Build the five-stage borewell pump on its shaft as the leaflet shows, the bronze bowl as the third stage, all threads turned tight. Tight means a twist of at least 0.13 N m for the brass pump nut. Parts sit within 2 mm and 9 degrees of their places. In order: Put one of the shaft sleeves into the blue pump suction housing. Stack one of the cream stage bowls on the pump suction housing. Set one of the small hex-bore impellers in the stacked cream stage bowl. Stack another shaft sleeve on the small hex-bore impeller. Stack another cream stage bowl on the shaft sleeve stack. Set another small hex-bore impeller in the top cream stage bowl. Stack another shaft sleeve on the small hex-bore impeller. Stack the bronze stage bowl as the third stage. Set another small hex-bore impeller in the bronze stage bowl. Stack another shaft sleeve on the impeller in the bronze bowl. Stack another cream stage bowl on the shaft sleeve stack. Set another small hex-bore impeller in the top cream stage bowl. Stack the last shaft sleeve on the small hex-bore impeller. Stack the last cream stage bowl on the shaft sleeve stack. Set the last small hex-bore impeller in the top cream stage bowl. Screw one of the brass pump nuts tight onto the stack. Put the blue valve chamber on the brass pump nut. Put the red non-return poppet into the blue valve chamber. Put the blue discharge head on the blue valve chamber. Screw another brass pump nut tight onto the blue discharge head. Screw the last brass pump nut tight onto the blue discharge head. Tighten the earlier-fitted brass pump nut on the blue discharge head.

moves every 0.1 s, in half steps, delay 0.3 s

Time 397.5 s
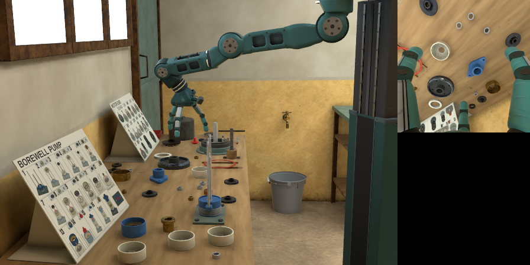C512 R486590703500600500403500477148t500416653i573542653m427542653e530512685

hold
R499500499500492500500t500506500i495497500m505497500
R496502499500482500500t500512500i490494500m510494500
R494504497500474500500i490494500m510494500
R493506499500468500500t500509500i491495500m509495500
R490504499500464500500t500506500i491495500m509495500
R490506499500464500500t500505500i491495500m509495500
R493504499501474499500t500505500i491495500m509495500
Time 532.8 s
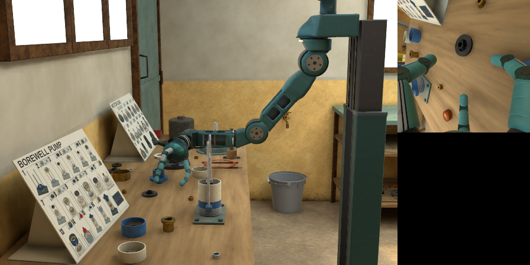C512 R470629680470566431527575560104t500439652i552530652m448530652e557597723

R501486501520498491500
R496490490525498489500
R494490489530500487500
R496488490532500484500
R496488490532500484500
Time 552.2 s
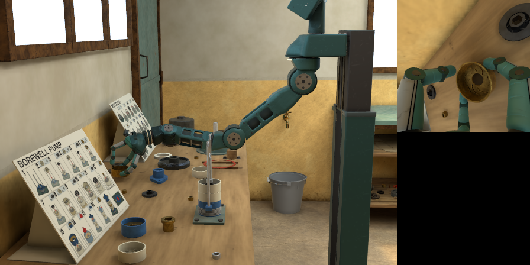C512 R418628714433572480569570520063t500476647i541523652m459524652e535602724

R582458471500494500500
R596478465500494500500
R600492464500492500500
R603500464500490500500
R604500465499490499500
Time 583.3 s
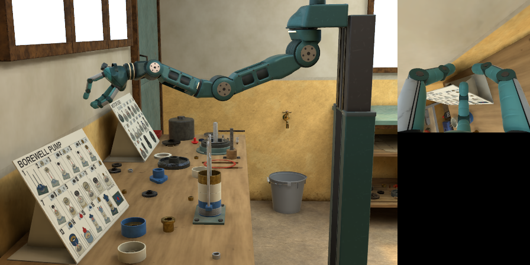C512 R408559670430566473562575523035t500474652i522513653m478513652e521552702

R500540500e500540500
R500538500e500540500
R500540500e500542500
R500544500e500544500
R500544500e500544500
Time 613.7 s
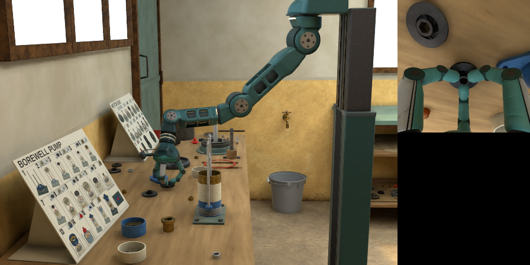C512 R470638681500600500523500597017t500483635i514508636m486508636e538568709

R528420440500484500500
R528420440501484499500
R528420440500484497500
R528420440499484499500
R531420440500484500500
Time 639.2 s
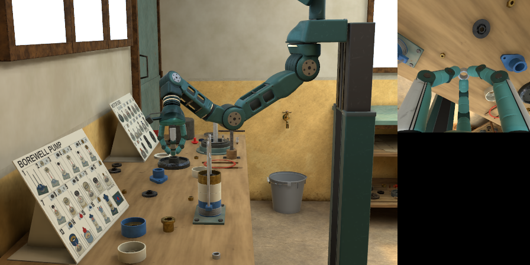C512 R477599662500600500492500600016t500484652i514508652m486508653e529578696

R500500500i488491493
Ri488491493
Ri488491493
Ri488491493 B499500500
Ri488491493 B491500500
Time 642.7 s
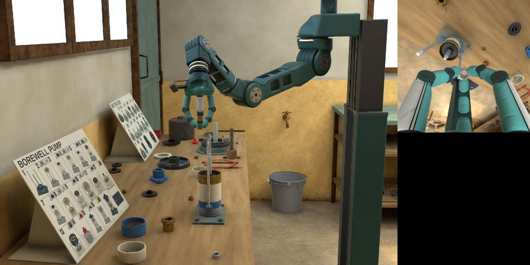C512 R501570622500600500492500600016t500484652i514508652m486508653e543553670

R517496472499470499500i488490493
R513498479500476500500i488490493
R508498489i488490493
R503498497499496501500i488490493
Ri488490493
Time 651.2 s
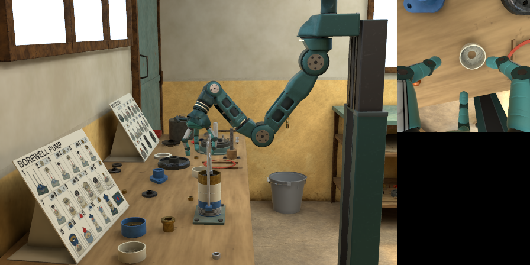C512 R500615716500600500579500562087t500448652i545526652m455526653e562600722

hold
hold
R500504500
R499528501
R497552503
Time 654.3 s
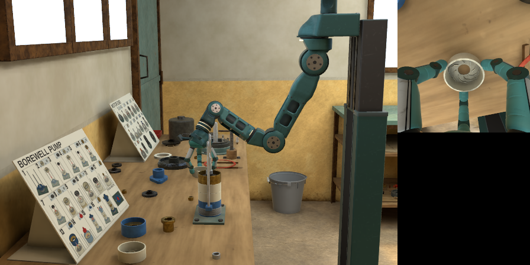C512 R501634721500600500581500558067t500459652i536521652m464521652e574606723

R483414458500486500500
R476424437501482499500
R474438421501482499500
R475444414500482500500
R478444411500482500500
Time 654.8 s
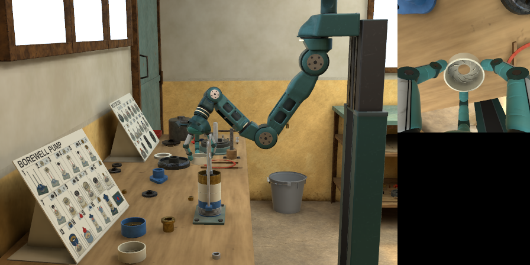C512 R499617716499600500577501563067t500459652i536521652m464521652e564601722

R482446410499482499500
R485446410497482500500
R491446410499484501500
R495446408500482500500
R498448408500480500500
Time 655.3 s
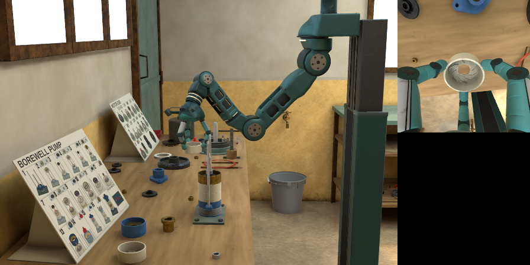C512 R493601692500600501565499576067t500459652i536521652m464521652e551590711

R502448407499478501500
R506450408499476501500
R511450409500474500500
R515448408499472499500
R518448408497468500500
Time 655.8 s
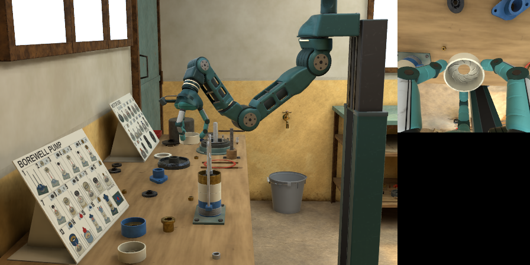C512 R492587667500600500550500587067t500459652i536521652m464521652e543578696

R519452412499466501500
R523454416499464501500
R525456421499464501500
R525460426500464500500
R526464433500464500500
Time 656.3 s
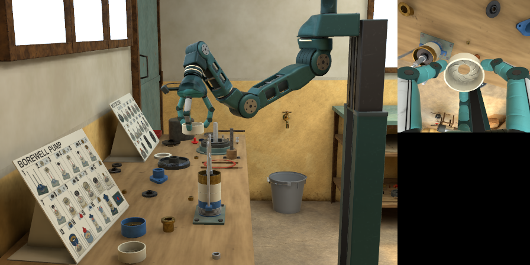C512 R496573642500600500524500597067t500459652i536521652m464521652e541563680

R528466435497464500500
R528470438497464500500
R528480443500464500500
R521516459500464500500
R511554477497466500500
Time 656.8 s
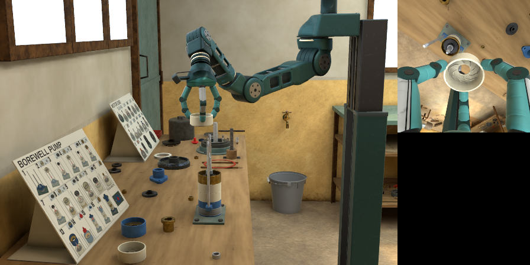C512 R503562621500600500489500599067t500459652i536521652m464521652e542547668

R503582491499474499500
R500594500500486500500
R500598503
R500596500
R500582500500500500500
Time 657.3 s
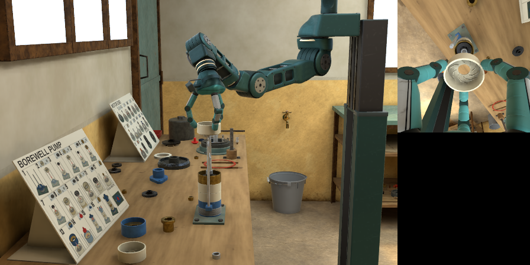C512 R508571612500600500458500591067t500459652i536521652m464521652e545545664

R501564501
R499534501
R499510501
hold
hold
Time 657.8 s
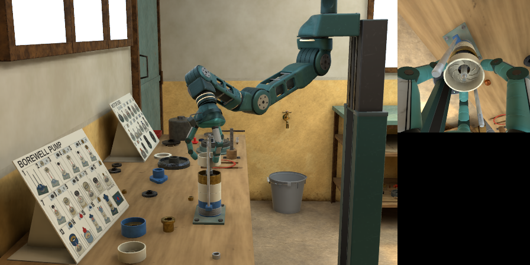C512 R508594612500600500456500590067t500459652i536521652m464521652e548560667

hold
R503500500
R503502500
R503506500
R500508500
R500510500
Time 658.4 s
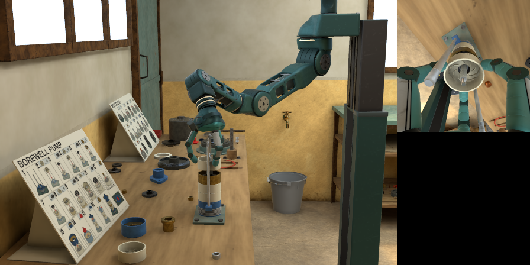C512 R508596612500600500456500590067t500459652i536521652m464521652e548561667

R500510500
R500508500
R501508501
R501510501
R500510500
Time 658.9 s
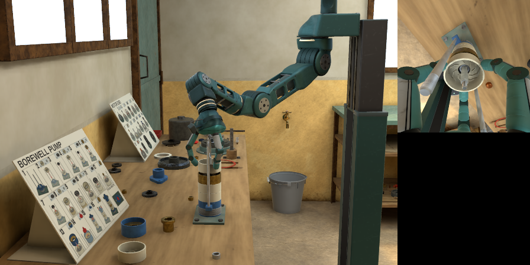C512 R508598612500600500456500590067t500459652i536521652m464521652e549562667

hold
Ri484489496
Ri484489496
Ri484489496
Rt500510498i488492497m513493497
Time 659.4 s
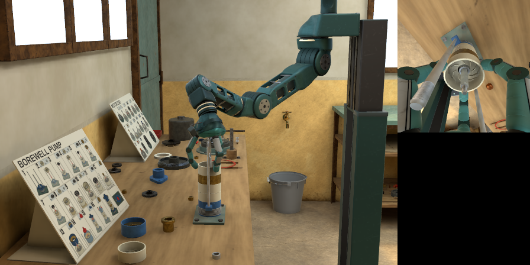C512 R508600612500600500456500590069t500458652i537522652m463521652e549563668

Rt500503499i496497499m504497499
Rt500499500i501500500m499500500
Rt500499500i501501500m499501500
Rt500498500i501501500m498501500
Rt500498500i502501500m498501500
Rt500497500i502501500m498501500
Rt500498500
hold
Rt500499500
R500498500
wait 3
R499496501
R499488501
R500462500
R501434501
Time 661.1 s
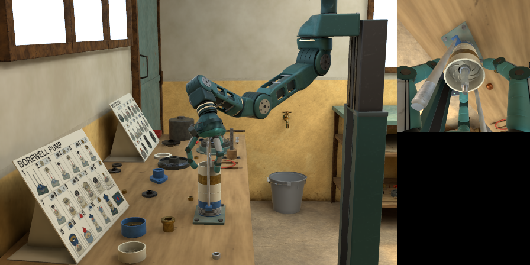C512 R508600612500600500456500590075t500454652i540523652m461523652e549563668

R500414500
R500408500
R501416501
R501432501
R500462500
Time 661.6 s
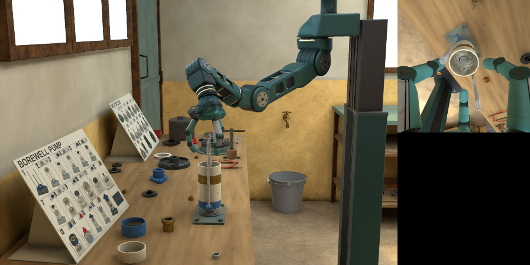C512 R508584612500600500456500590075t500454652i540523652m461523652e547556666

hold
hold
hold
R500500500
R490498513497506500500t500505500i495497500m505497500
R471492536493516501500t500511500i491495500m509495500
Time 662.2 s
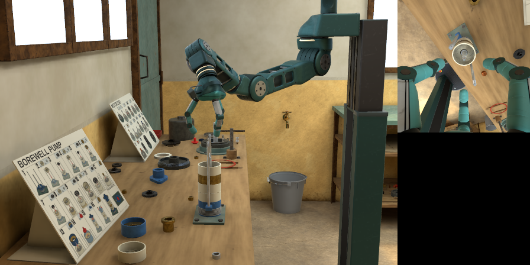C512 R508573612500600500456500590075t500454652i540523652m461523652e545547664

R454490558489526500500t500512500i490494500m510494500
R444486571486532500500t500511500i490494500m510494500
R441486577487534501500t500511500i490494500m510494500
R441488577487534501500t500501500i498499500m502499500
R443490575486534503500t500506499i493496498m508496498
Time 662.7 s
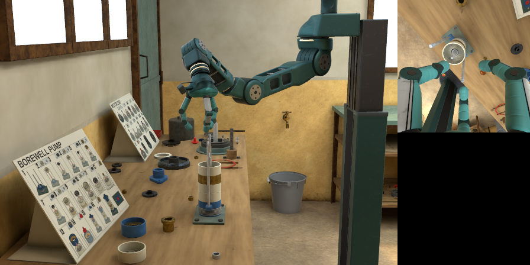C512 R501571621499600494470506595056t500465652i532518652m469518652e542551670

R444492577487534504500t500503500i498499500m503498500
R444492580487534504500t500503499i496498499m504498499
R444496582487536504500t500507498i491495497m508495497
R444500582487536504500t500499501i501501501m499500501
R445502581489534506500t500503499i496498499m504498499
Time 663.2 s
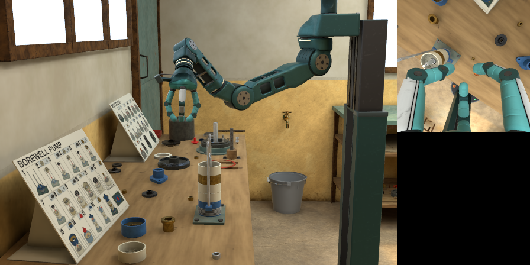C512 R485568642493598482502518598037t500473652i524514651m478513652e536558686

R445502581489534506500t500497501i503502502m496502502
R447504582487534507500t500499501
R447504585487534507500
R447504588487534507500
R447506588489536509500
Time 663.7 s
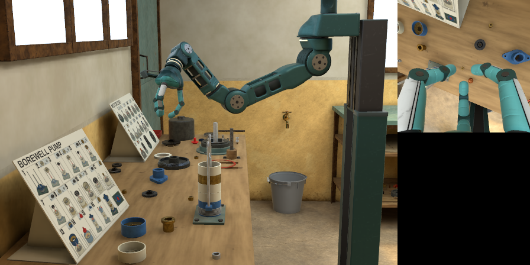C512 R469568664481595474532531590031t500475651i521512651m480512651e533563702

R450504588489536509500
R450504591489534509500
R450506591490534510500
R450506594490534510500
R450504594489534511500
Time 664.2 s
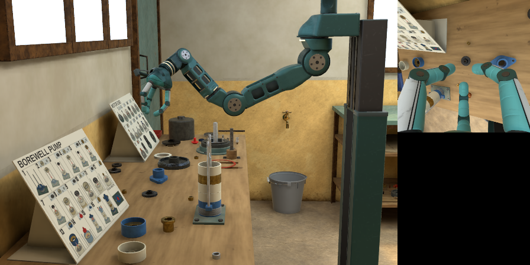C512 R454569688465590472557544570035t500474653i522513652m478513652e534568716

R451504595490534513500
R454506595492534511500
R454504595492534511500
R454504595490534513500
R455504596490534513500
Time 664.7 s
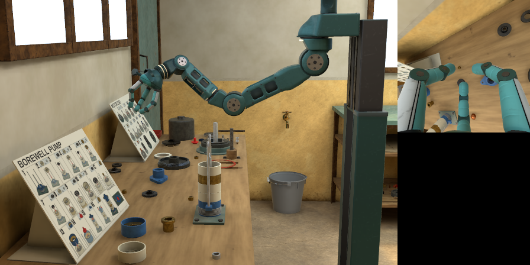C512 R441570712450584476569555547035t500474653i522513652m478513652e535569727

R458504596493532513500
R462502589493528513500
R468504575494526511500
R478502551496518507500
R490500521
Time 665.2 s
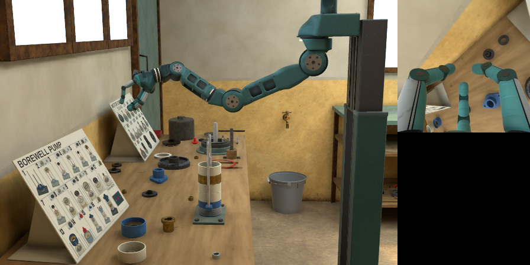C512 R427571741435575488573566516035t500474653i522513652m478513652e536567735

R500500503501502501500
hold
hold
R499500499 B504500500
B515500500
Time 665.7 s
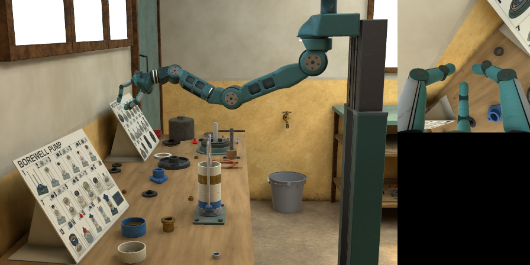C512 R423571751431572493572569507035t500474653i522513652m478513652e535565739

B525500500
B526500500
B516500500
hold
hold
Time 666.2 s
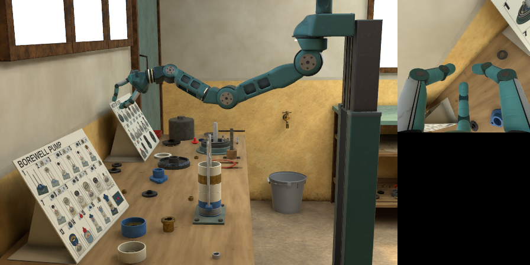C512 R418570751430572494571570507035t500474653i522513652m478513652e529565739

hold
hold
hold
hold
hold
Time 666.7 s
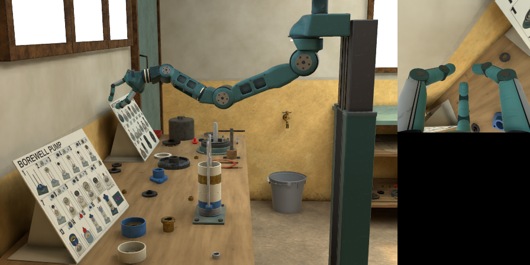C512 R414570751430572494571570507035t500474653i522513652m478513652e525565739

hold
hold
R499518499500504503500
R497536497500510503500
R497538494500512503500
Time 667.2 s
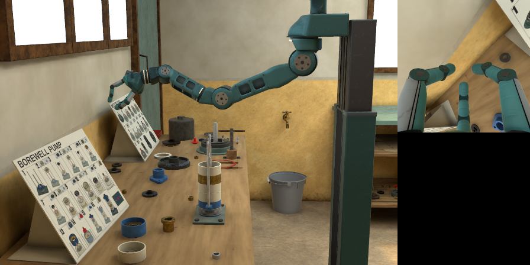C512 R413571751431572493571570507035t500474653i522513652m478513652e525565739

R500528494499510504500
R501516499
R500508500
hold
hold
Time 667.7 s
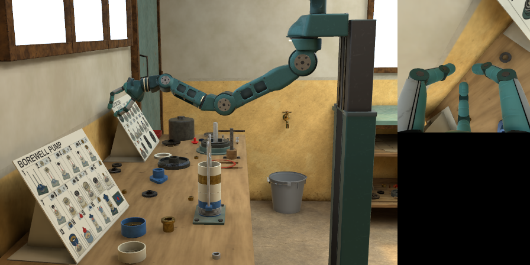C512 R413579750429570499570571501035t500474653i522513652m478513652e528570736

hold
R501504499e501508499
R500516500e501520499
R500530500e500532500
R499540501e501540499
R500550500e501546499
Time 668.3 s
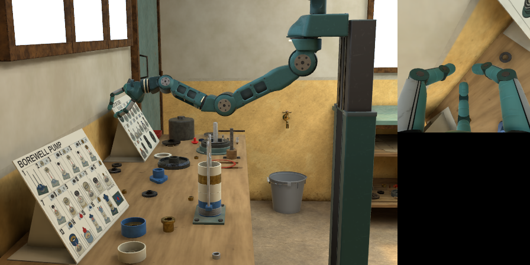C512 R413580750428570499570572501035t500474653i522513652m478513652e528572736

R500556500e503548497
R500548500e501546499
R500544500e501544499
R500542500e501544499
R500542500e501544499
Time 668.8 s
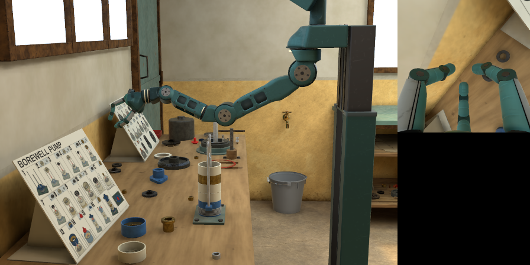C512 R413592750428570499570572501035t500474653i522513652m478513652e528583736

R500544500e501544499
R500542500e501542499
R500540500e501542499
R500542500e500544500
R500544500e501546499
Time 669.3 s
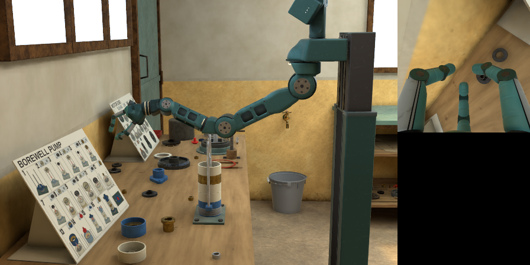C512 R413604750428570499570572501035t500474653i522513652m478513652e528595736

R500544500e501544499
R500538500e500542500
R500528500e497536500
R500514500e499522499
hold
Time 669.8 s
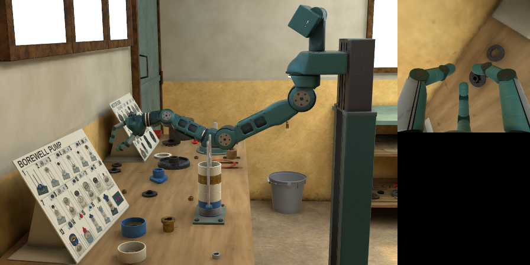C512 R413616750428570499570572501035t500474653i522513652m478513652e528607736

hold
hold
hold
R497516480
R493532459
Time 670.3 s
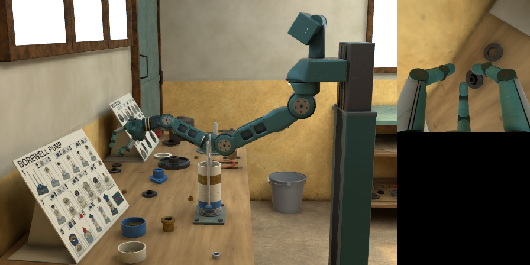C512 R413620750428570499570572501035t500474653i522513652m478513652e528612736

R490546456
R490550468
R491544483
R493534496
R494526500
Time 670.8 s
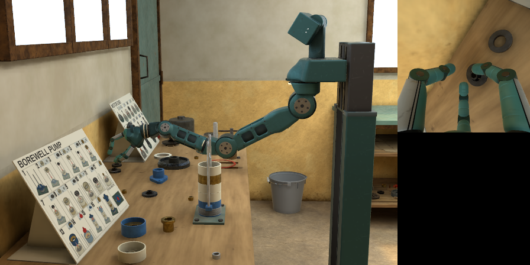C512 R411627743429570499570571501035t500474653i522513652m478513652e528614732

R496520501
R499510501
R500506500
Ri501501501
Rm499501501
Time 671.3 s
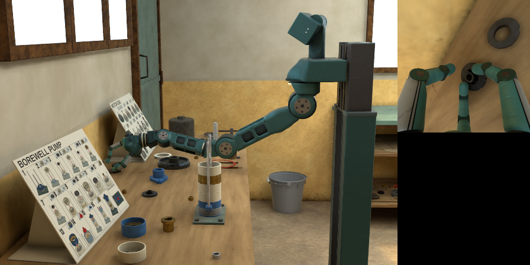C512 R409634742428570499570572501035t500474653i522513652m478513652e528614731

Rt500503500i499500501m501499501
R500508500t500509500i494497501m506497501
Rt500507500i495497500m505497500
Rt500504498i495497498m505497498
R499506499t500507496i490494495m510494495
Rt500510495i487492493m513492493
hold
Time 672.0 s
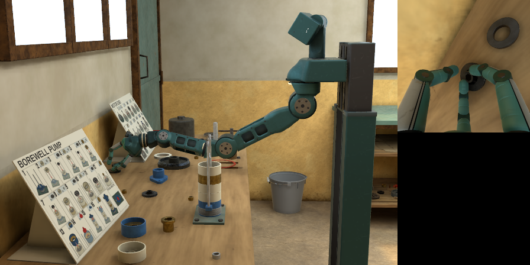C512 R409635742428570499570572501022t500481653i517510652m483510652e528614731

hold
R500496500t500501500e501496499
R500484500e501484499
R500466500e501470499
R500452500e501462499
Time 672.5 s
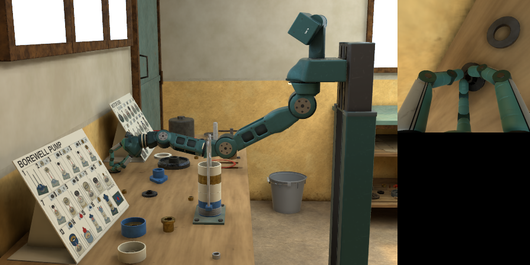C512 R409635742428570499570572501013t500491648i515509651m485509651e528613731

R500450500e500460500
R500460500e501462499
R500466500e501464499
R500466500e501464499
R500462500e501464499
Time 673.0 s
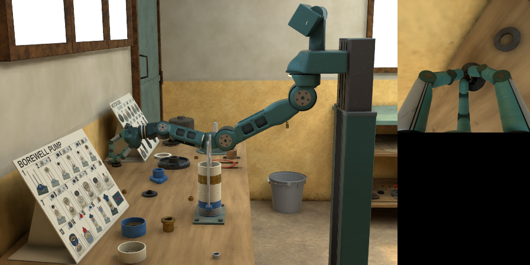C512 R409625742428570499570572501013t500491648i515509651m485509651e528606731

R500464500e501464499
R500464500e501464499
R500464500e501464499
R500464500e501464499
R501466499e501464499
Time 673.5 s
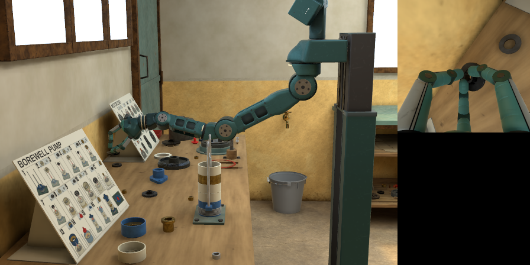C512 R409615742428570499570572501013t500491648i515509651m485509651e528595731

R501470499e501464499
R500480500e501470499
Re501486499
hold
hold
